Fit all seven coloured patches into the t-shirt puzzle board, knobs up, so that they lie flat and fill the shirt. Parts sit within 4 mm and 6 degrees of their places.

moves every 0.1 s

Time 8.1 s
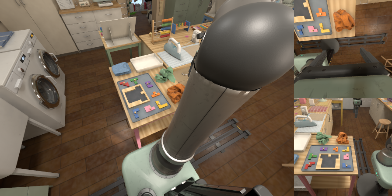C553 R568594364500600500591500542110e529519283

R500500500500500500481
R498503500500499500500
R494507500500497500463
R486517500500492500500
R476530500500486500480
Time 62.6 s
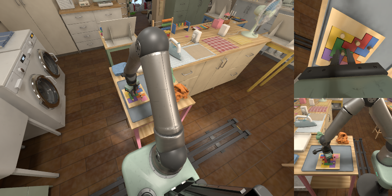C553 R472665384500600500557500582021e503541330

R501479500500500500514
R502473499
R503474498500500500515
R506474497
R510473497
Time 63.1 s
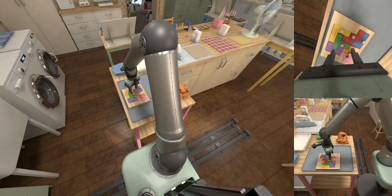C553 R475650383500600501557499582051e507534322

R512471497
R512469496
R510472496499500500500
R507478498
R504487499
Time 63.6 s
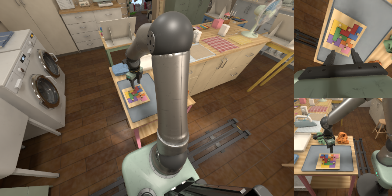C553 R480636381500600500557500582051e512528313

R502495499
R501499500
hold
hold
hold
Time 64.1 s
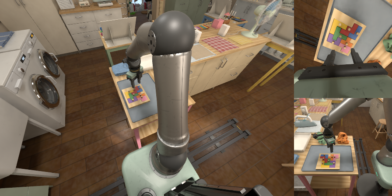C553 R480635381500600500557500582051e513528312

hold
hold
hold
hold
hold
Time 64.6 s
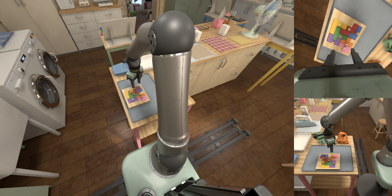C553 R480635381500600500557500582051e513528312

done
